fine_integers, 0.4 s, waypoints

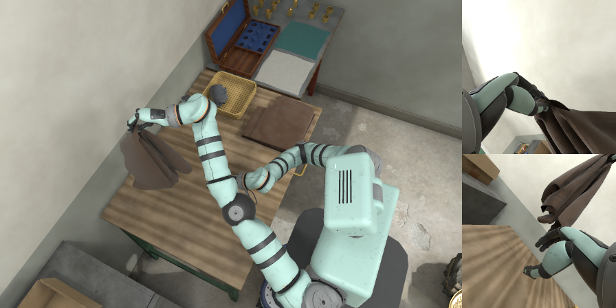R 494 -30 1003, 46 12 -88, 85 23 47, 43, tips 12 11 104, 18 68 105, 3 67 105. L 683 39 1383, 59 41 -70, -57 -40 -72, 0, tips 11 -30 105, 18 -41 105, 4 -44 107. Base. Camera 162 379 2148, 26 -43 -86, -89 -45 -5
49351,-2976,100314,16922,22157,5564,4342,1246,1143,10421,1759,6754,10520,327,6735,10527,68315,3901,138295,-21209,11129,-4704,14,1119,-2982,10496,1824,-4129,10523,407,-4383,10665,0,0,0

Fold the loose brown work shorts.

49335,-2999,100397,16918,22174,5578,4368,1255,1119,10422,1757,6759,10518,325,6731,10531,68450,3853,138886,-21219,11143,-4714,0,1708,-6505,8541,1535,-1872,9223,426,-2962,9782,4,2,0
